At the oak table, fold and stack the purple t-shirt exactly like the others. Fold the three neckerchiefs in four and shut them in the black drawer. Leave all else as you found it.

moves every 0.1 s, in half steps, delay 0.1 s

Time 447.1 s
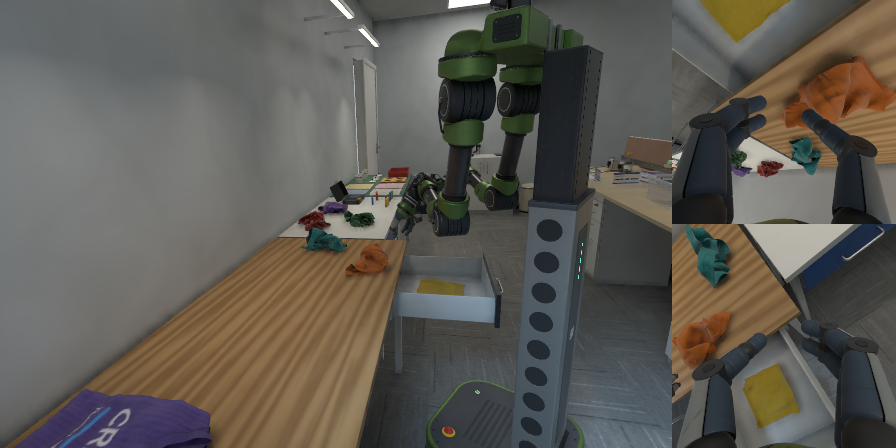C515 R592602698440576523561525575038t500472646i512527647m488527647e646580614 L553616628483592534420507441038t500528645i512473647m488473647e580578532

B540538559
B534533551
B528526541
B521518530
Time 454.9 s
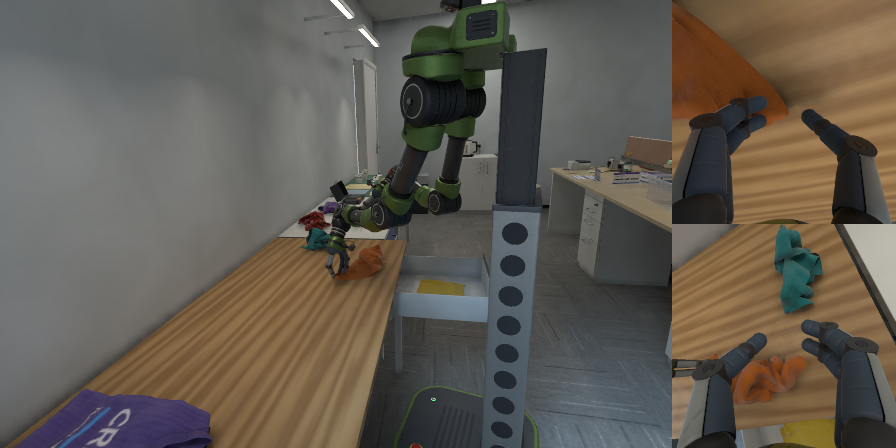C515 R531601680436576510543525587038t500472646i512527647m488527647e606580611 L497642599500600500439500421038t500528645i512473647m488473647e544568537

hold
L498504499500488500500
L498508499500474500500t500496499i500503499m500503499
L497510501500466500500t500498500i500502500m500502500
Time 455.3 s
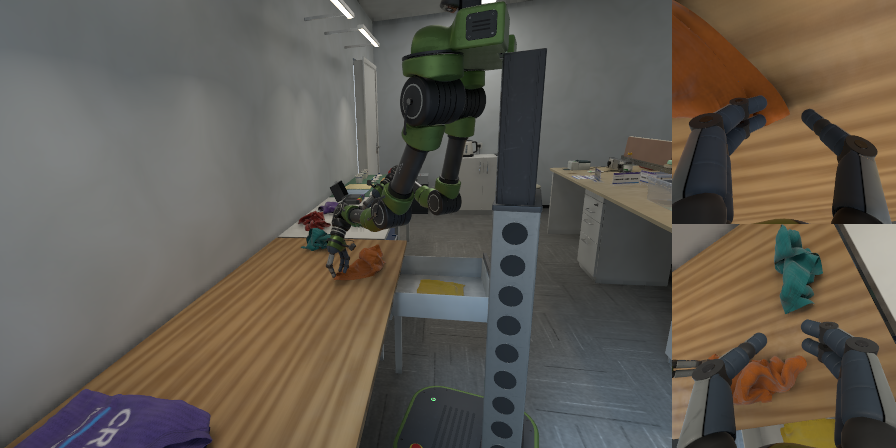C515 R531601680436576510543525587038t500472646i512527647m488527647e606580611 L497643600500600500444500417037t500528645i512474646m488473646e543567538

L497512501500462500500t500497500i500503500m500503500
L498512499500462500500t500500501i500500501m500501501
L498512499500462500500
L498510499500462500500i500499500
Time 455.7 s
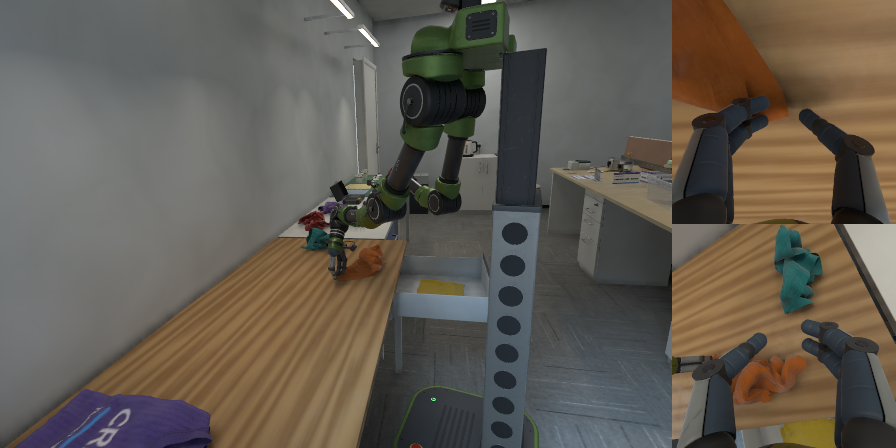C515 R531601681436576510543525587038t500472646i512527647m488527647e606580611 L497645600500600500463500407034t500526646i512475647m488475647e540564542

L497510501500464500500
L499508506500474500500
L502506513
L502502520
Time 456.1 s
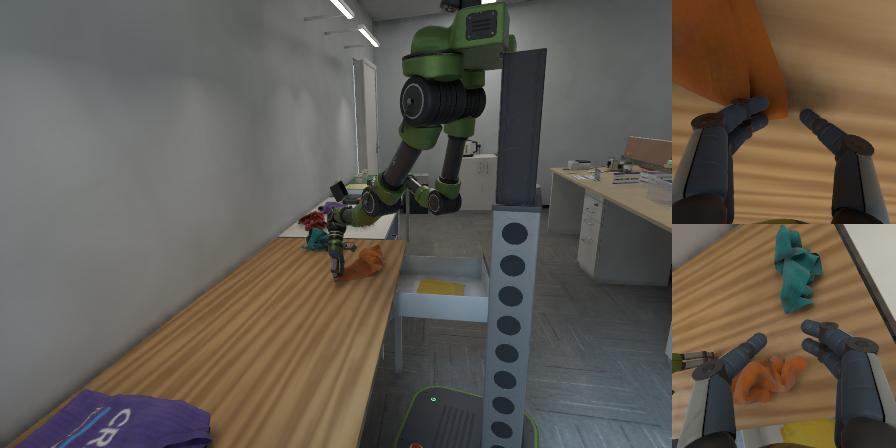C515 R531601680436576510543525587038t500472646i512527647m488527647e606580611 L496647601500600500479500402034t500526646i512475647m488475647e537559547

L504500524
L505500522
L504500519
L504498512
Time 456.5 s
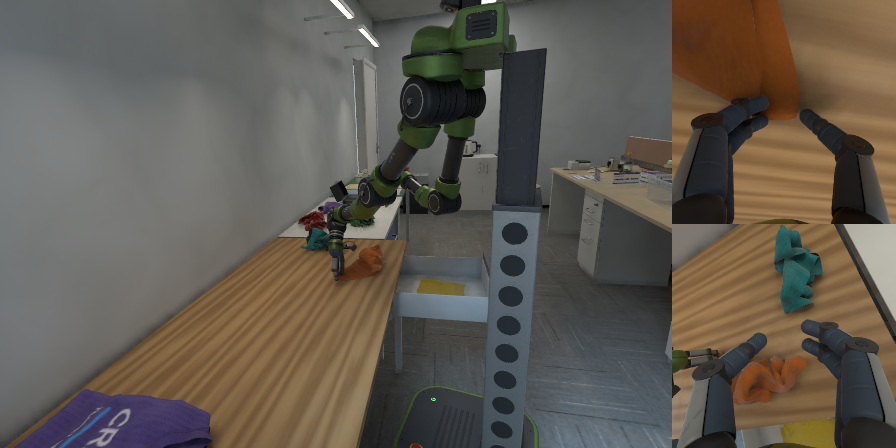C515 R531601681436576510543525587038t500472646i512527647m488527647e606580611 L497648606500600500480500402034t500526646i512475647m488475647e535552554

hold
hold
hold
L500498496
hold
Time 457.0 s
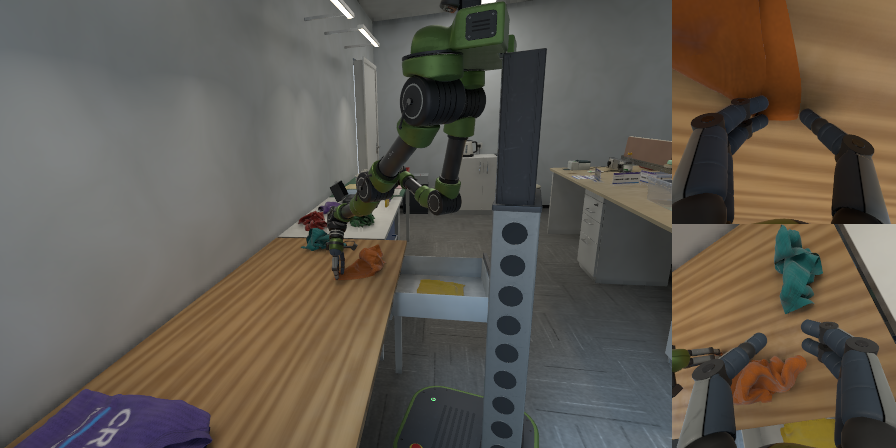C515 R531601680436576510543525587038t500472646i512527647m488527647e606580611 L497648607500600500480500402034t500526646i512475647m488475647e534550556

hold
hold
L502498497
L502500497
L502504497
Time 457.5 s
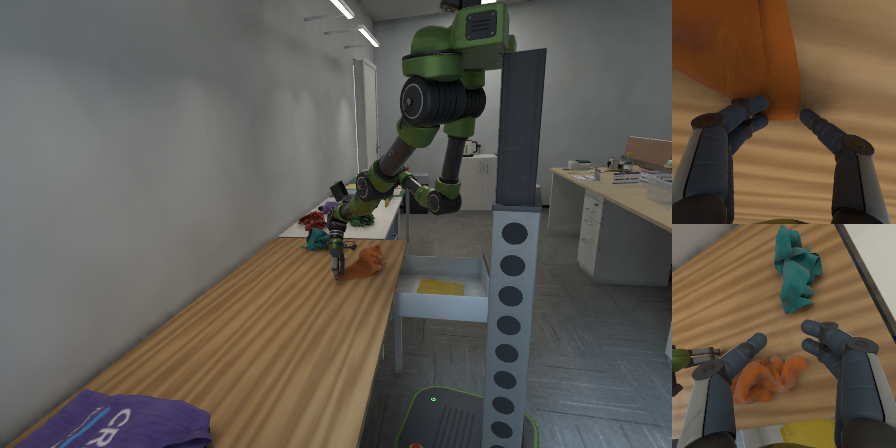C515 R531601680436576510543525587038t500472646i512527647m488527647e606580611 L497648607500600500480500402034t500526646i512475647m488475647e534549556

L502506497
L502504497
L503504495
hold
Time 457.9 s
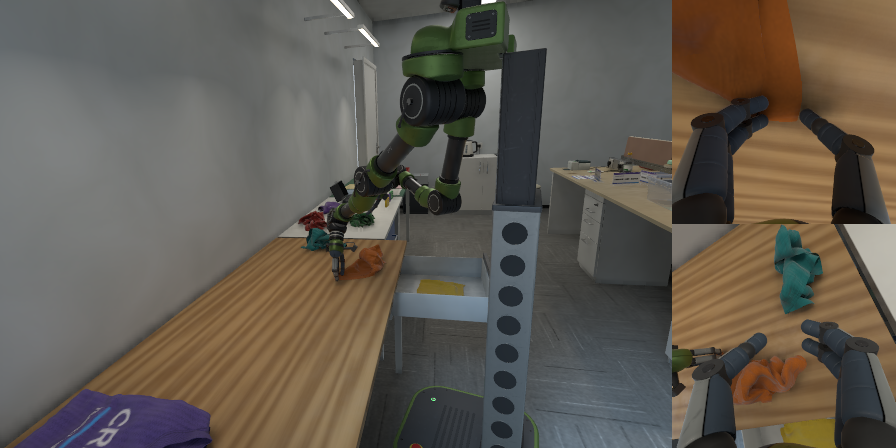C515 R531601681436576510543525587038t500472646i512527647m488527647e606580611 L497649607500600500480500402034t500526646i512475647m488476647e532545559

Lm500499500
L503500492
hold
Lm500498500
Lt500500499
Lt500495499i500504500m500503500
L504500490t500495500i500505500m500504500
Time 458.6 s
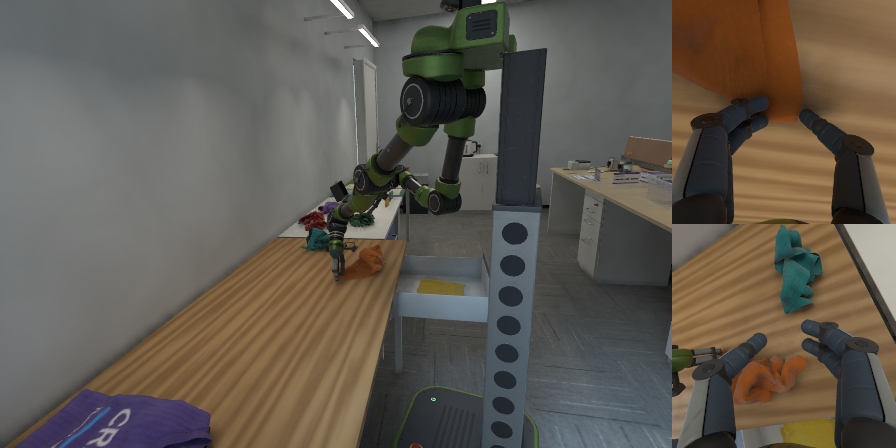C515 R531601680436576510543525587038t500472646i512527647m488527647e606580611 L497649607500600500480500402034t500526645i512475646m488475646e532544560

L501500487m500504500
L501500484t500496500i500504500m500504500
L501500484t500495500i500504500m500504500
L501500484i500504500m500504500
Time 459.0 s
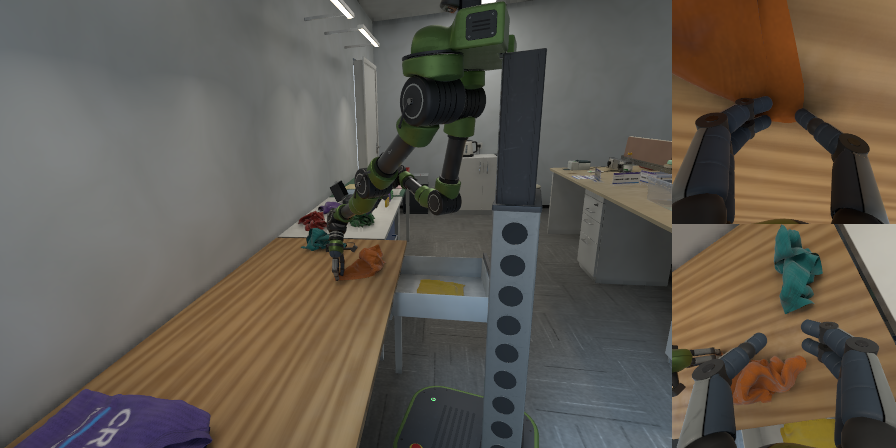C515 R531601681436576510543525587038t500472646i512527647m488527647e606580611 L497649606500600500480500402023t500520645i512480646m488480646e533550556

L501502484t500496500i500504500m500504500
L501502487t500496500i500504500m500504500
L501504487t500496500i500504500m500504500
L501504484t500496500i500504500
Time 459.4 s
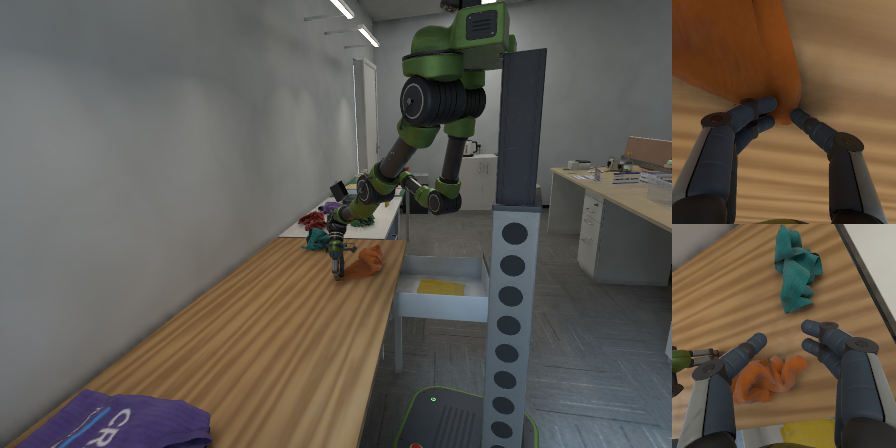C515 R531601680436576510543525587038t500472646i512527647m488527647e606580611 L497649605500600500480500402013t500515645i512484646m488484646e534552553

L501504484t500496500i500504500m500504500
L501504484t500496501i500504501m500504501
L500504486t500496501i500504501
L501504487t500496500i500504500m500504500
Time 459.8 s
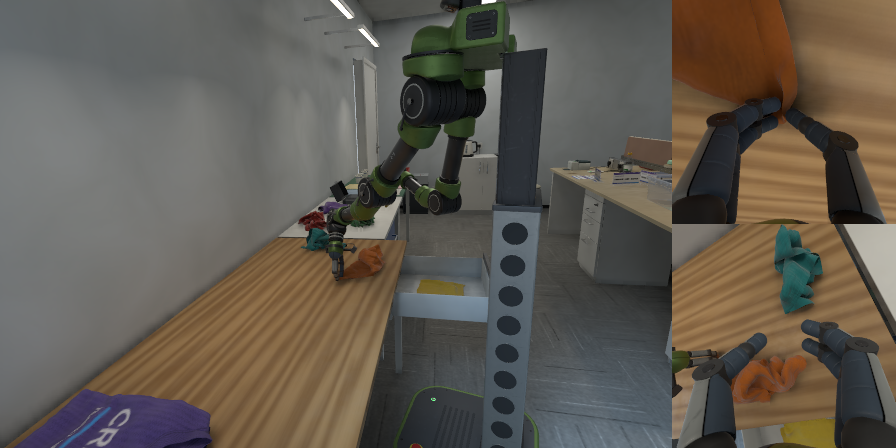C515 R531601680436576510543525587038t500472646i512527647m488527647e606580611 L496649603500600500479500402004t500509645i512489646m488488646e535555551

Lt500495500i500505500m500505500
Lt500495500i500505500m500505500
Lt500495500i500505500m500505500
Lt500499500i500501500m500505500
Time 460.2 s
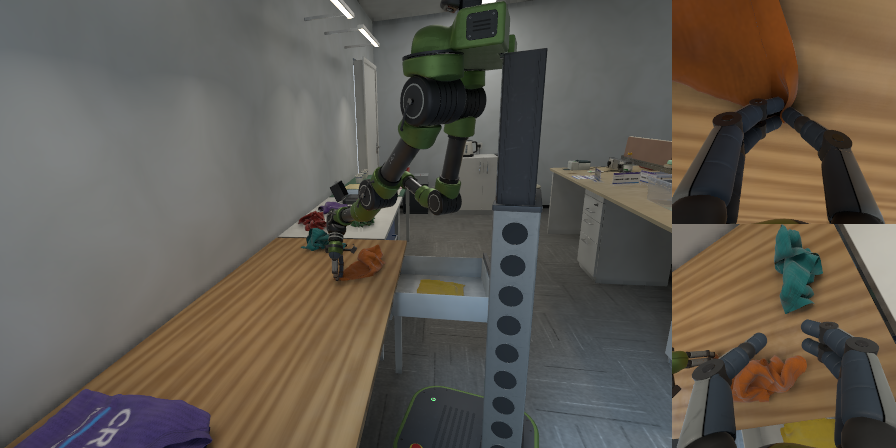C515 R531601680436576510543525587038t500472646i512527647m488527647e606580611 L496649603500600500480500402000t500506646i512492647m488492647e535556550

L501504494t500499499m500506499
Lm500507499
Lt500493497i500505498m500505498
Lt500484493i500512495m500511495
Lt500476487i500518491m500516491
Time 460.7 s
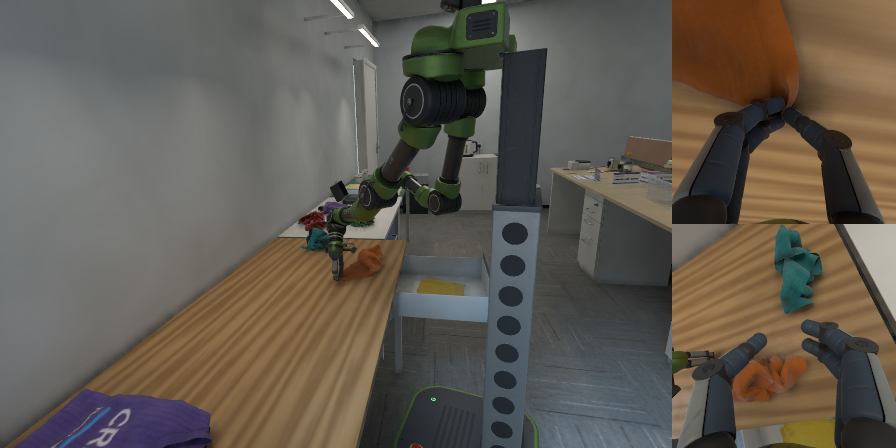C515 R531601681436576510543525587038t500472646i512527647m488527647e606580611 L496649603500600500480500402000t500507646i512492647m488494647e535556550

Lt500475485i500519490m500518490
hold
hold
hold
L500484493500504500500
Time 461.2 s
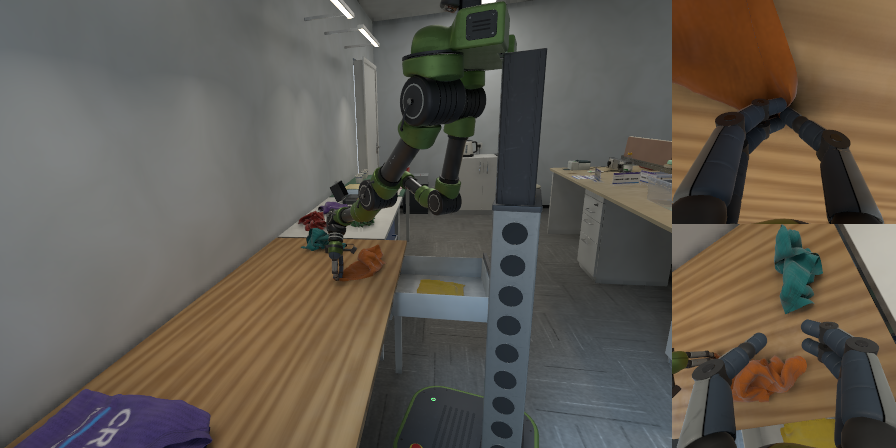C515 R531601680436576510543525587038t500472646i512527647m488527647e606580611 L496649602500600500480500402000t500504645i512494646m488495646e535556550

L500468486502510501500
L499456483505514503500
L500452481507516507500
L500452481511516509500
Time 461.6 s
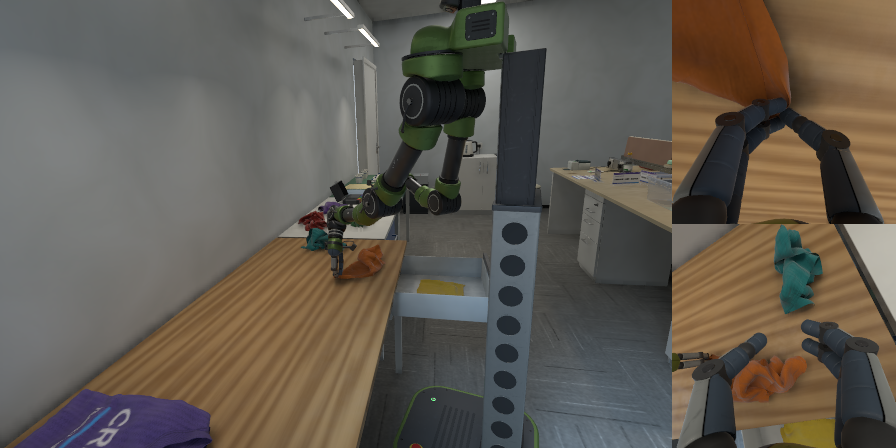C515 R531601681436576510543525587038t500472646i512527647m488527647e606580611 L496643601498600502473501404000t500504645i512494646m488495646e539564542

L499452483510516511500
L498452485510516511500
L495454485510516511500
L495458485510516511500
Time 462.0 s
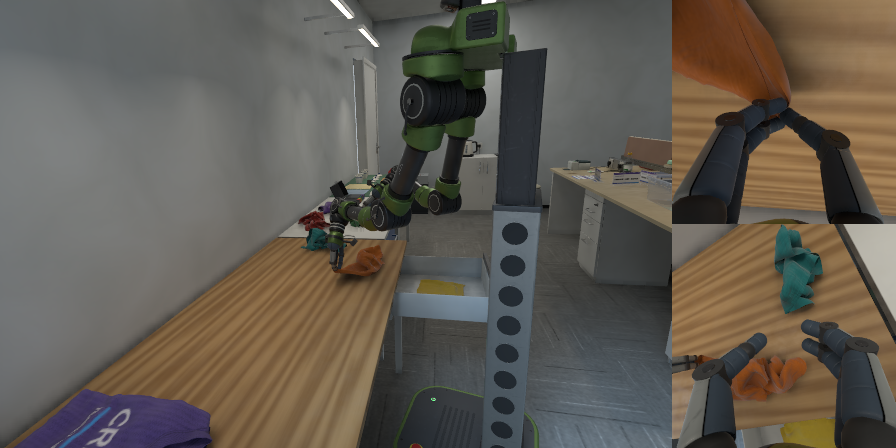C515 R531601680436576510543525587038t500472646i512527647m488527647e606580611 L495635598493599508464505407000t500504645i512494646m488495646e544570533

L495460485510516511500
L495460485510516511500
L496464488511516509500
L496474491507510507500
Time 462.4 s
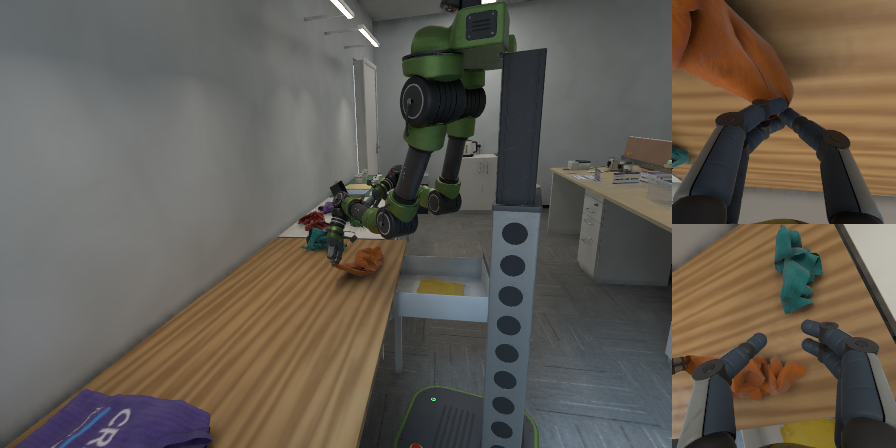C515 R531601680436576510543525587038t500472646i512527647m488527647e606580611 L494629597488598515455508411000t500504645i512494646m488495646e548574526

hold
hold
hold
hold
Rt500498500i500501500m500501500 L493478493501502506500
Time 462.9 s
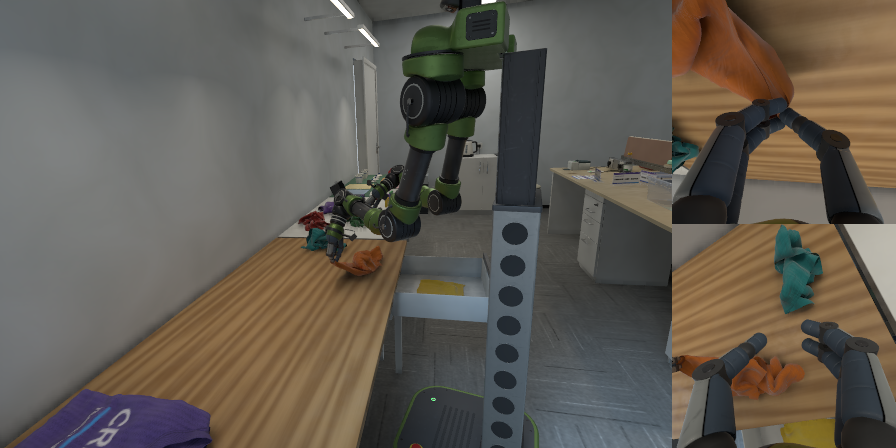C515 R531601681436576510543525587038t500472646i512527647m488527647e606580611 L494627596487598517453509412000t500504645i512494646m488495646e548575525

L481456488502504513500
Ri500501500 L473440486503506518500
Ri500501500 L472436485503506518500
L470436484503506518500
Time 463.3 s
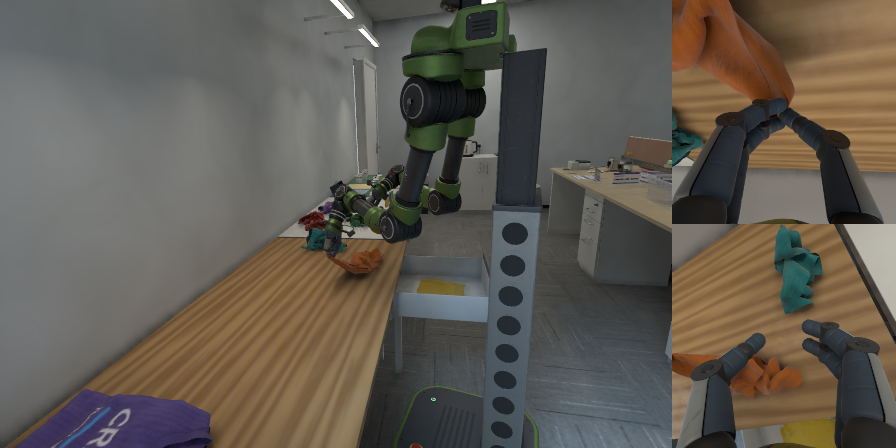C515 R531601680436576510543525587041t500470646i512528647m488528647e606580611 L490619595479596519450506414000t500504645i512494646m488495646e549576523

L470436484503506518500t500478487
L472436485502506520500
L473436483502506520500
L475434484501506517500
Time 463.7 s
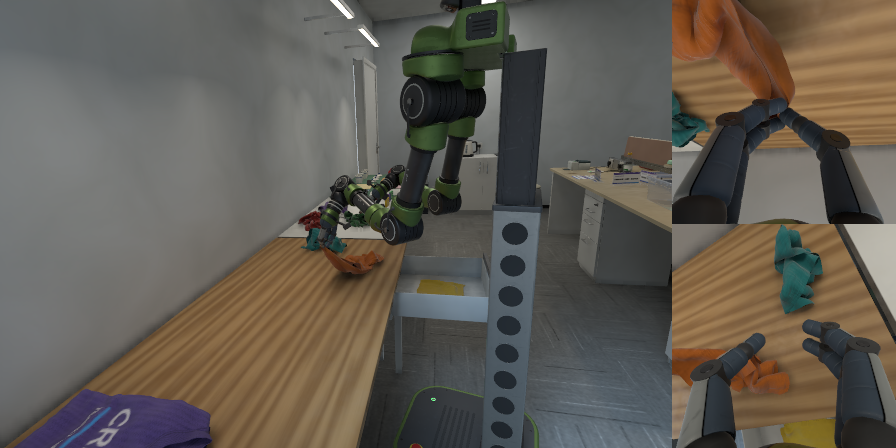C515 R531601680436576510543525587041t500470646i512528647m488528647e606580611 L484608593469593521446501416000t500504645i512494646m488496646e550576521

L475434484501506517500
L475434484503506518500
R500498496 L475436484502506520500
R494494480501494506500 L476436482502504520500
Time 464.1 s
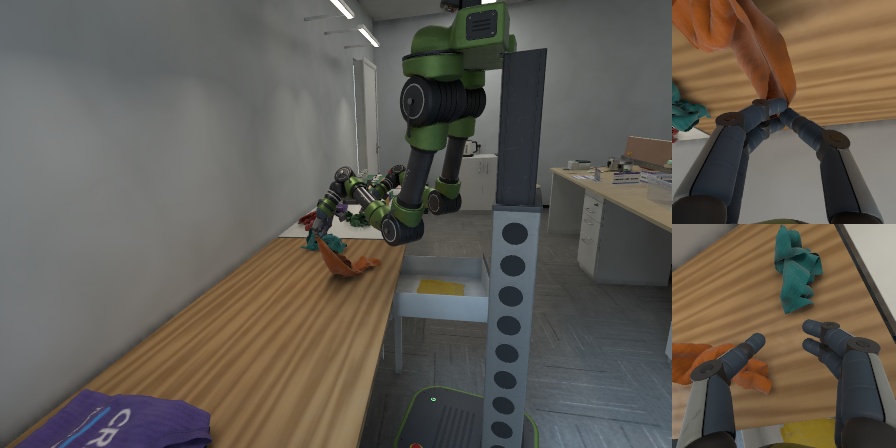C515 R531601680436576510543525587041t500470646i512528647m488528647e606580611 L480597590461589523443497418000t500504645i512494646m488496646e550577520

R485490463503488511500 L476434482502504520500
R480486450504484517500 L476434482503506518500
R478486444506482518500 L476434482503506518500
R478484444504482519500 L476434482503506518500
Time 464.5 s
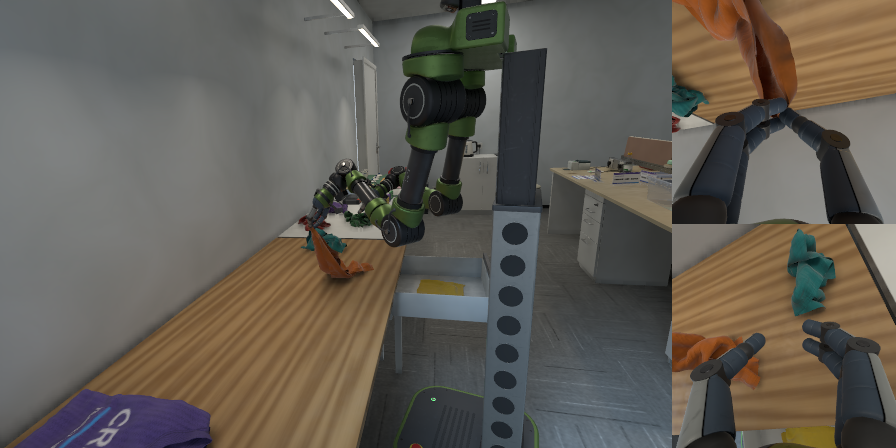C515 R528600674430571506534526590041t500470646i512528647m488528647e607580608 L475586588452584526441491420000t500504645i512494646m488496646e550577519

R478484444504482519500 L477434484503506518500
R478486444504482519500 L478434482502506520500
R478486444504482519500 L480432483502506520500
R478486444506482518500 L480432483501504517500
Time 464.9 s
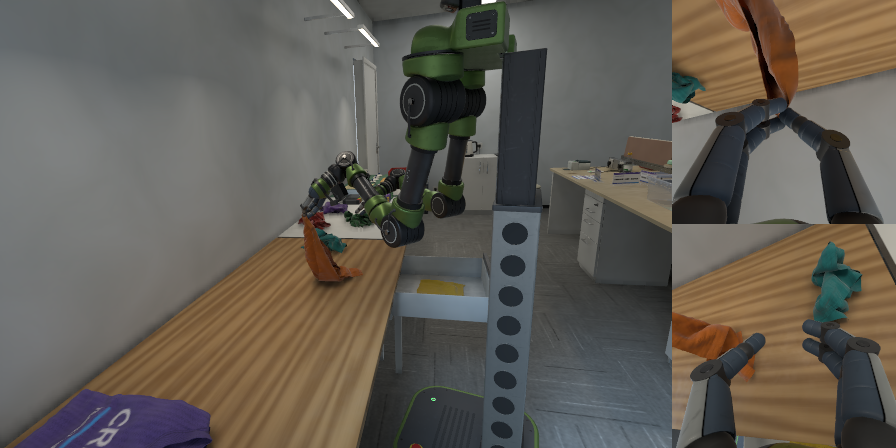C515 R524597664422563500522527594041t500470646i512528647m488528647e608581604 L471574585444578529440486421000t500503645i512494646m488496646e550577519

R478486444503482518500 L480434483502502515500
R477486446503482518500 L480434483502500513500
R475486445503482518500 L480434483501498510500
R477486446506482518500 L480432483499498509500
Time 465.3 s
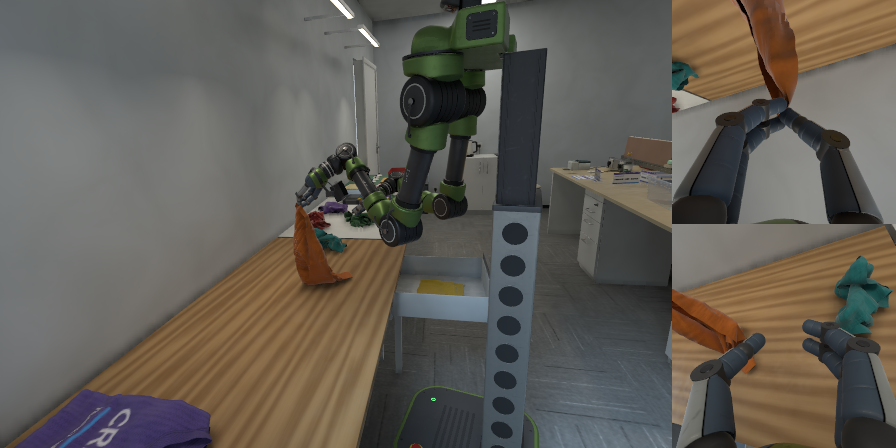C515 R519595655416554493509526596041t500470646i512528647m488528647e609582601 L467563583439573530440482422000t500503645i512494646m488496646e548576521

R477484446506482518500 L481432481497498508500
R477484446504482519500 L483432482499498506500
R477484446504482519500 L483432482499496506500
R477486446504482519500 L483430482500496507500
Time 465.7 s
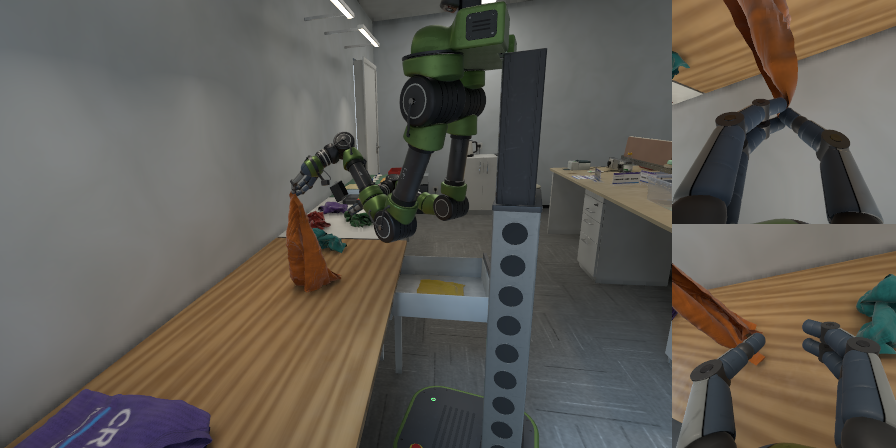C515 R515592646412545485496524597041t500470646i512528647m488528647e609582599 L464551580435571528442479421000t500503645i512494646m488496646e544574525

R477486446503482518500 L481432481500496507500
R477486443503482518500 L483432482500498507500
R477486443504482517500 L483432482497498508500
R477486446506482518500 L483432482497498508500
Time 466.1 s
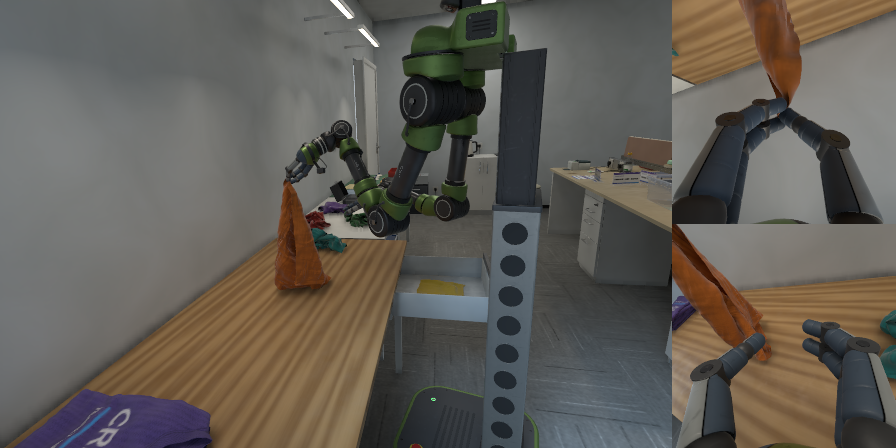C515 R511590637410536477484520597041t500470646i512528647m488528647e609582597 L460540578432569526445476420000t500503645i512494646m488496646e540571530

R477486446506482518500 L483430482499496509500
R477486446504482519500 L486430482500496507500
R477486446504482519500 L486430482500496507500
R477486446504482519500 L486430482500498507500
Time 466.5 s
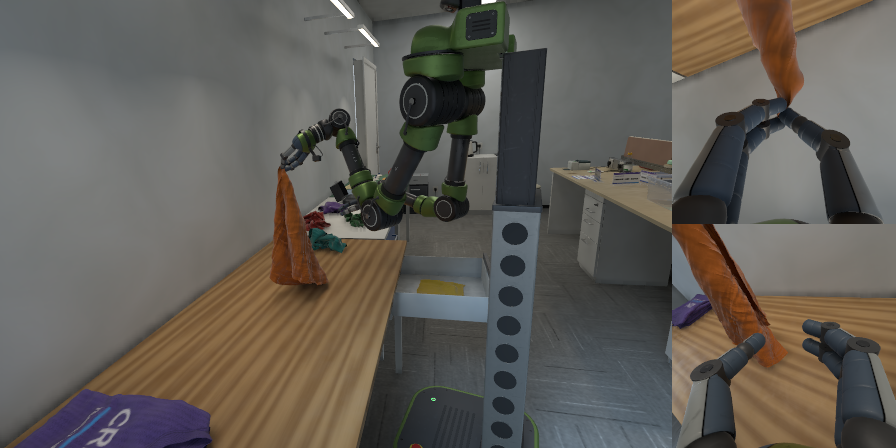C515 R506588627409527468471515595041t500470646i512528647m488528647e609582597 L457528575429566525447473419000t500503645i512494646m488496646e535566535

R477486446506482518500 L486430482499498506500
R475486445504482517500 L486430482499498506500
R475484445503482518500 L487430480497496508500
R475486445503482518500 L488430481499496509500
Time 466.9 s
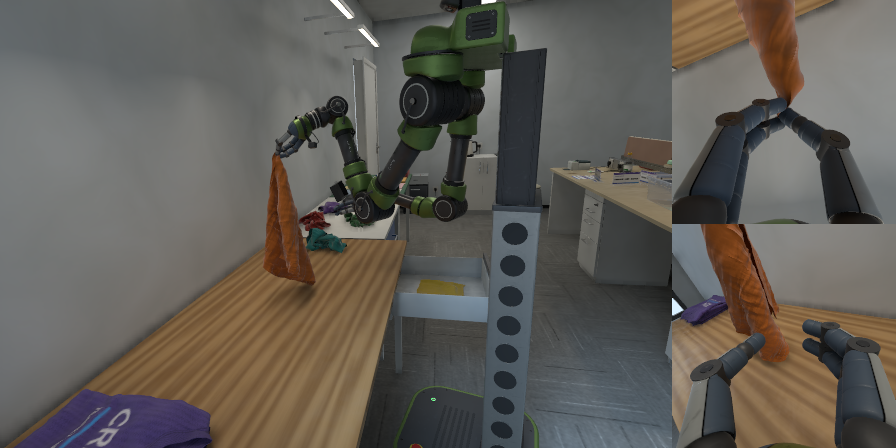C515 R502585618411519459460509591041t500470646i512528647m488528647e607582597 L454516572426563523449471419000t500503645i512494646m488496646e530561540

R477486446504482519500 L488430481
R477486446506482518500 L488430481500498507500i500517491
R478486449506482518500 L490434482500498507500
R484490464 L494452487
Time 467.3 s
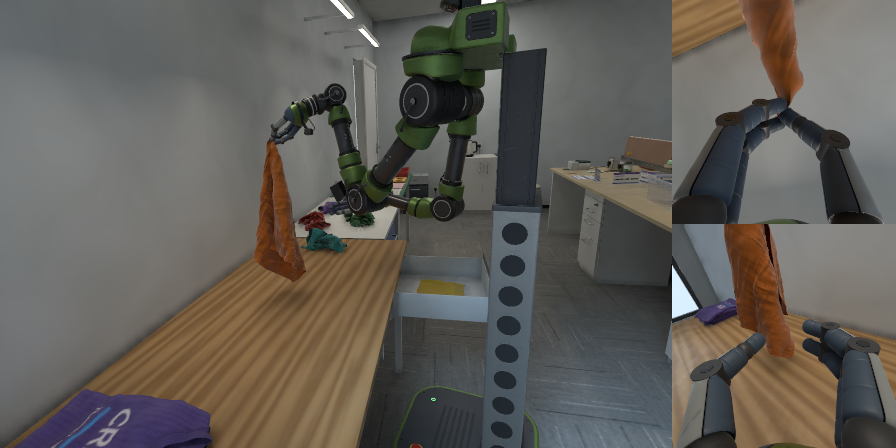C515 R498583609414511450450502587041t500470646i512528647m488528647e605582598 L452505570423560522452468418000t500503645i512494646m488495646e525555544

R494494480
R500496493501498503500
hold
L502498497
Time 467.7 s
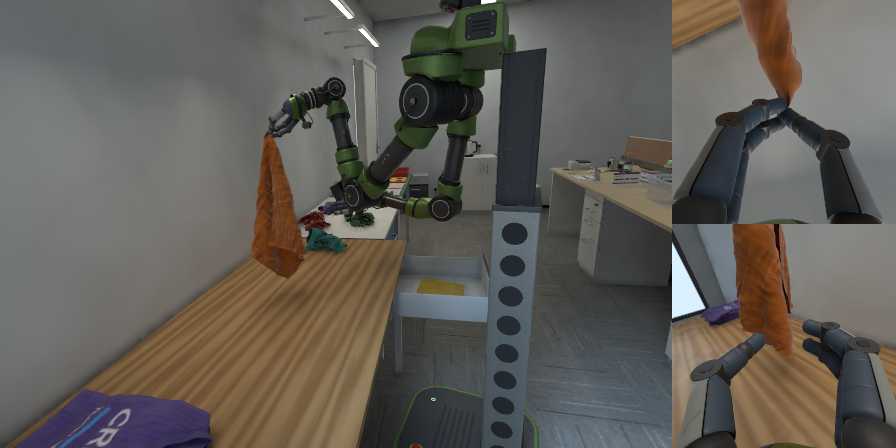C515 R497582607415508448448500585041t500470646i512528647m488528647e604581598 L451502569422559521453468418000t500503645i512494646m488495646e523553545

hold
hold
hold
hold
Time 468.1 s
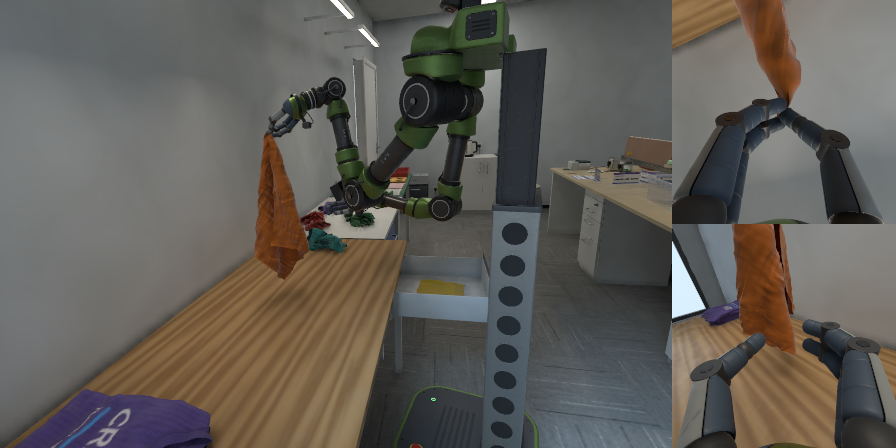C515 R497582607415508448448500585041t500470646i512528647m488528647e604581599 L451502569422559521453468418000t500503645i512494646m488495646e523554545

hold
hold
hold
hold
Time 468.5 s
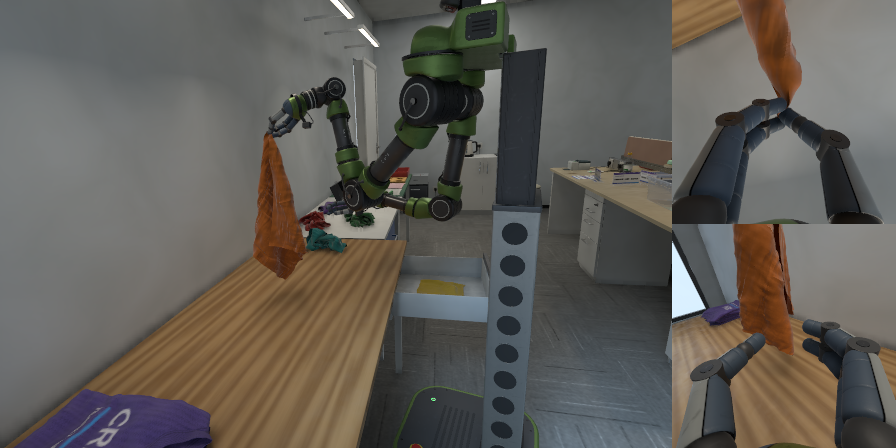C515 R497582607415508448448500585041t500470646i512528647m488528647e604581599 L451502569422559521453468418000t500503645i512494646m488495646e523554545

hold
hold
hold
hold
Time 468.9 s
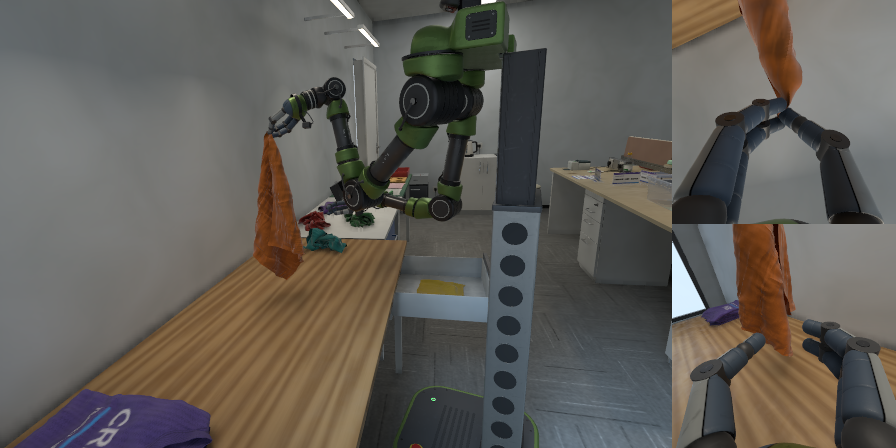C515 R497582607415508448448500585041t500470646i512528647m488528647e604581599 L451502569422559521453468418000t500503645i512494646m488495646e523554545

hold
hold
hold
hold
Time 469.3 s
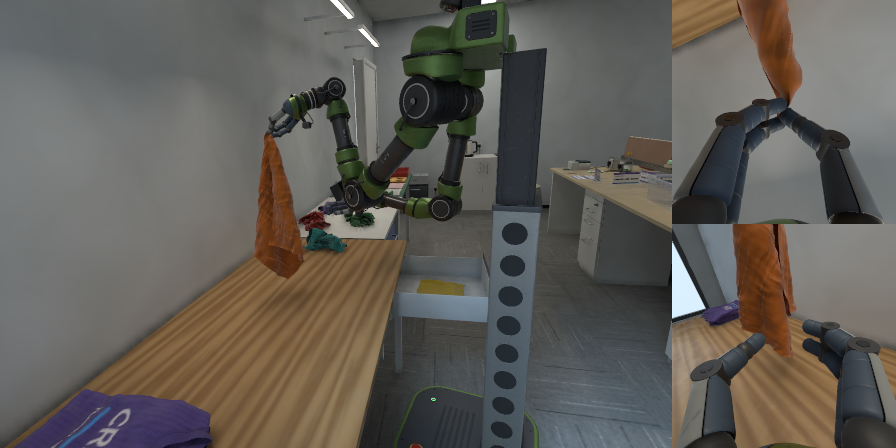C515 R497582607415508448448500585041t500470646i512528647m488528647e604581599 L451502569422559521453468418000t500503645i512494646m488495646e523554545

hold
hold
hold
hold
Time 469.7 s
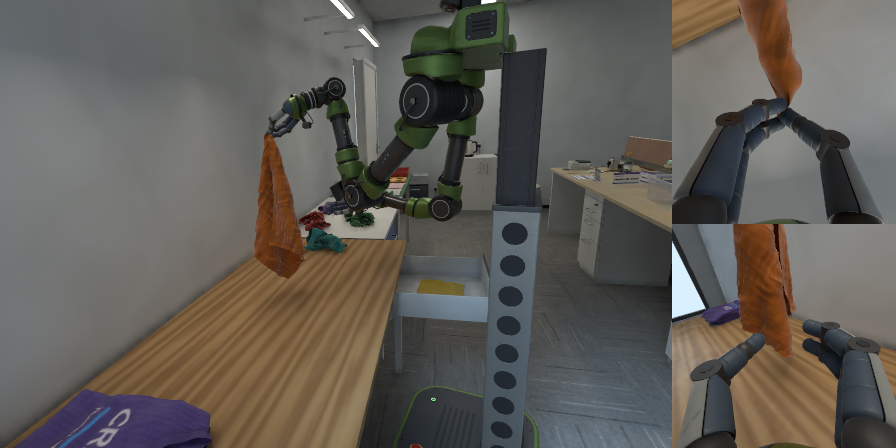C515 R497582607415508448448500585041t500470646i512528647m488528647e604581599 L451502569422559521453468418000t500503645i512494646m488495646e523554545

hold
hold
hold
hold
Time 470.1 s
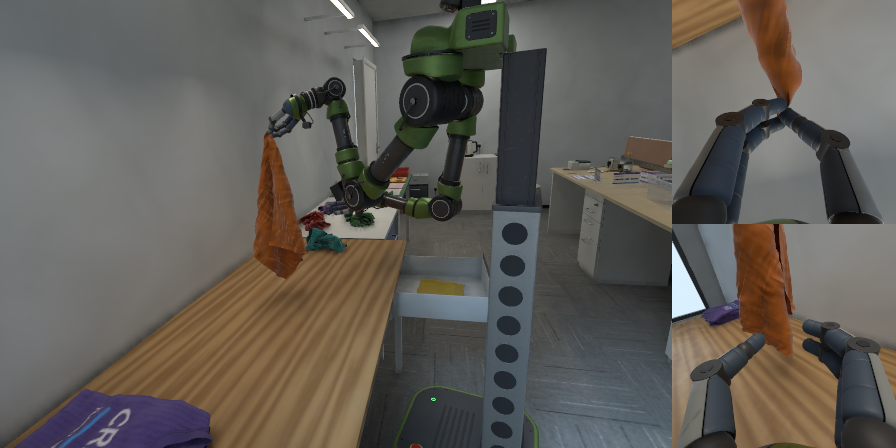C515 R497582607415508448448500585041t500470646i512528647m488528647e604581599 L451502569422559521453468418000t500503645i512494646m488495646e523554545

hold
hold
hold
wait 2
R479506496500494500500
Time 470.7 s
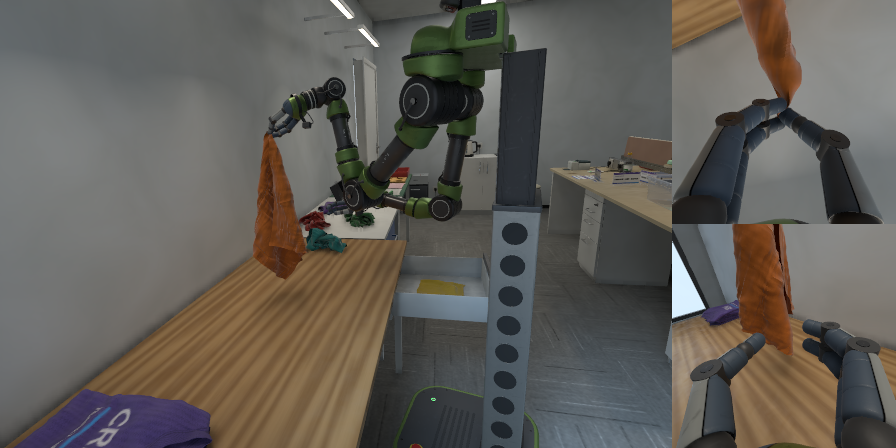C515 R497582607415508448448500585041t500470646i512528647m488528647e604581599 L451502569422559521453468418000t500503645i512494646m488495646e523554545

R457514494500488500500
R439520493500484500500
R434522492500484500500
R434522492500484500500
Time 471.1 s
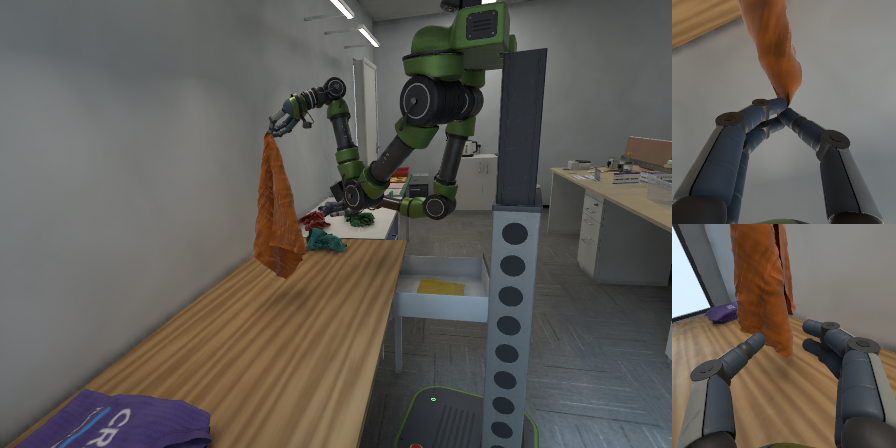C515 R490585606419508442442500582041t500470646i512528647m488528647e594579604 L451502569422559521453468418000t500503645i512494646m488495646e523554545

R436522493500484500500
R436522493500484500500
R436522493500484500500
R434520492500484500500
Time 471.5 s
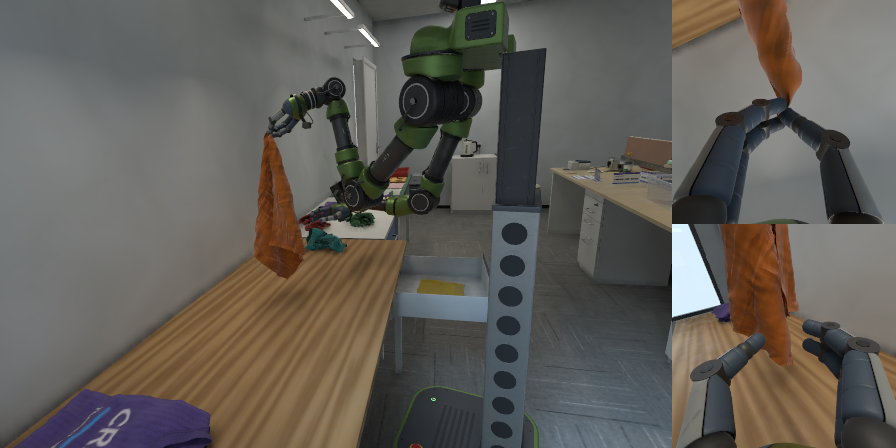C515 R478589605425507435435500576041t500470646i512528647m488528647e580574611 L451502569422559521453468418000t500503645i512494646m488495646e523554545

R434520492500484500500
R434522492500484500500
R439520493500486500500
R459512494501490498500
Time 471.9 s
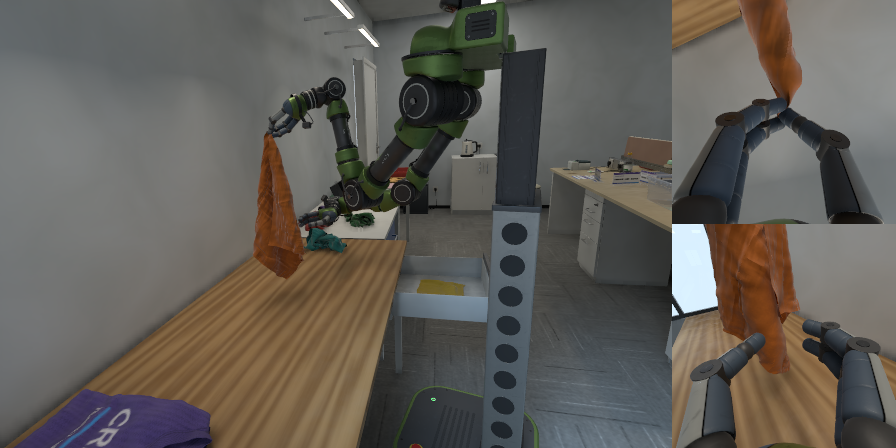C515 R467593604431506428428500569041t500470646i512528647m488528647e563562618 L451502569422559521453468418000t500503645i512494646m488495646e524554545

R482504496503494499500
hold
R504498498
hold
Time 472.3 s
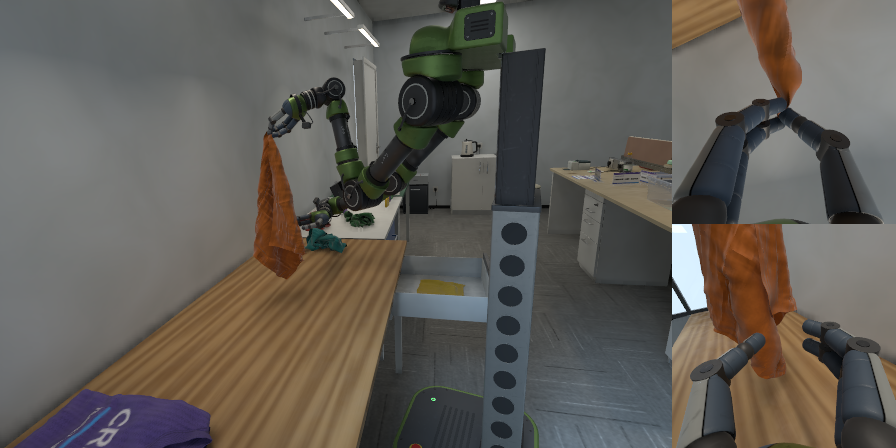C515 R463594604434507425425500566041t500470646i512528647m488528647e558558620 L451502569422559521453468418000t500503645i512494646m488495646e524554545

hold
hold
R500496486500502500500t500505500i500495500m500495500
R495492474500504500500t500506500
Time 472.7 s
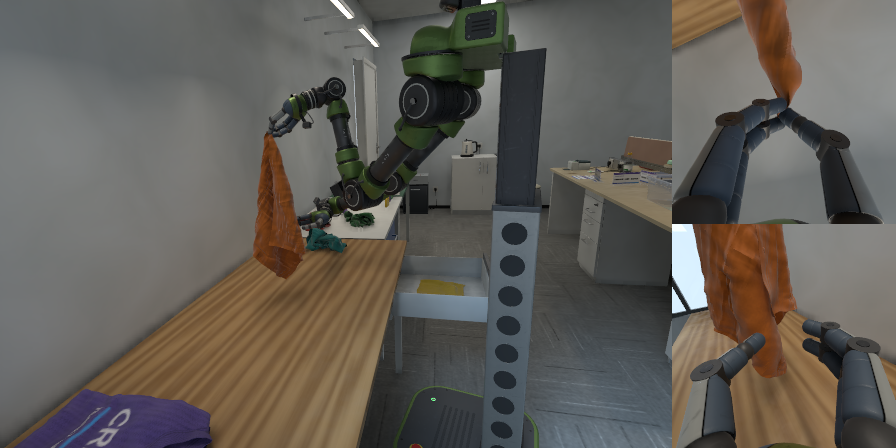C515 R463594604434507425425500566041t500470646i512528647m488528647e558558620 L451502569422559522453468418000t500503645i512494646m488495646e524554545

R494490464500506500500t500502500i500499500m500499500
R493490462500506500500t500506498i500496499m500496499
R490492463498508499500t500501500i500499500m500499500
R489494465t500504499i500497499m500497499
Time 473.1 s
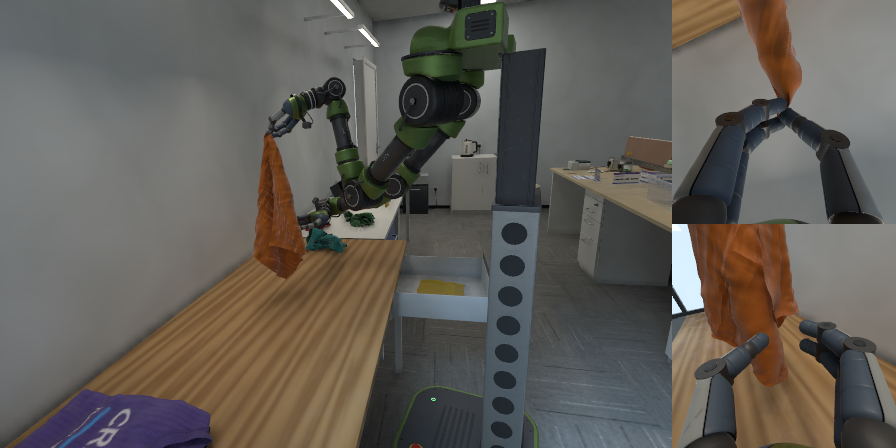C515 R461593598432507427427500569030t500477645i512524646m488523646e561562615 L451502569422559521453468418000t500503645i512494646m488495646e524554545

R489494465500506500500t500506499i500495499m500495499
R488494467500506500500t500499500i500499500m500499500
R487496468i500501501m500501501
R485498467
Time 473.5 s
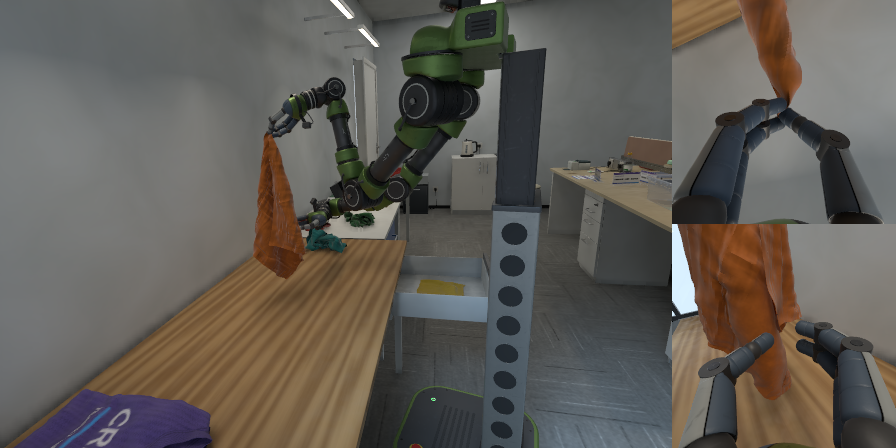C515 R459592593429507430430500571025t500479645i512521646m488521646e563564612 L451502569422559521453468418000t500503645i512494646m488495646e524554545

R481500470
R479498470
R476498471
R478498475
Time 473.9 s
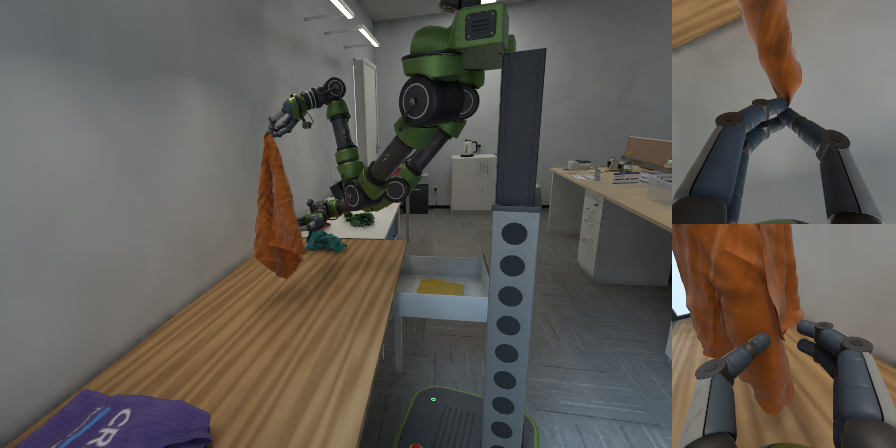C515 R455592588429507430430501572029t500476645i512522647m488522647e560562610 L451502569422559522453468418000t500503645i512494646m488495646e524554545

R486498482
hold
hold
hold
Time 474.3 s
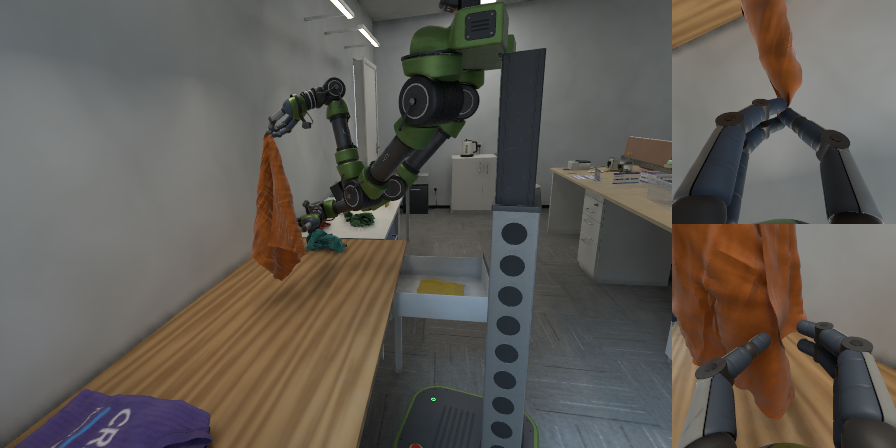C515 R452592585429507430430501572029t500476645i512522647m488522647e558561610 L451502569422559522453468418000t500503645i512494646m488495646e524554545

hold
hold
hold
hold
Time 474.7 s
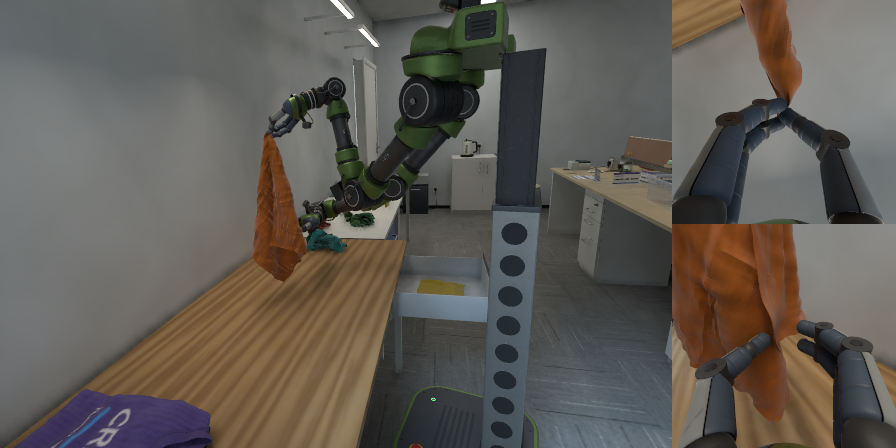C515 R452592585429507430430501572029t500476645i512522647m488522647e558561610 L451502569422559522453468418000t500503645i512494646m488495646e524554545

hold
hold
hold
R504498498
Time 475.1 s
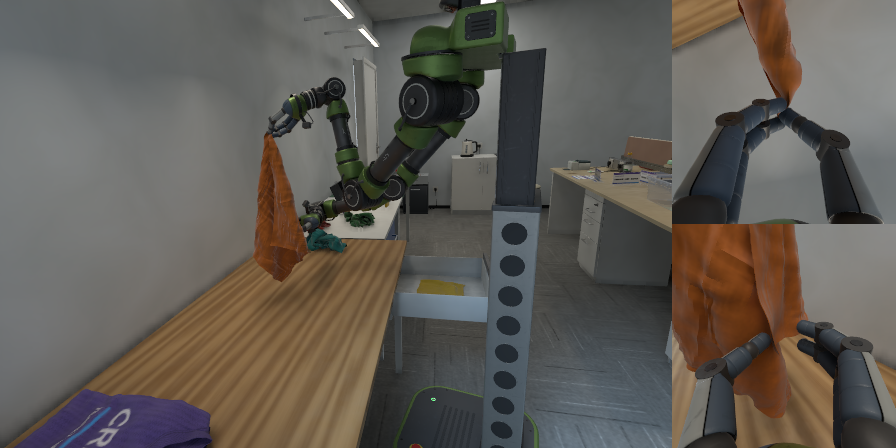C515 R452592585429507430430501572029t500476645i512522647m488522647e558561610 L451502569422559522453468418000t500503645i512494646m488495646e524554545

hold
hold
hold
hold
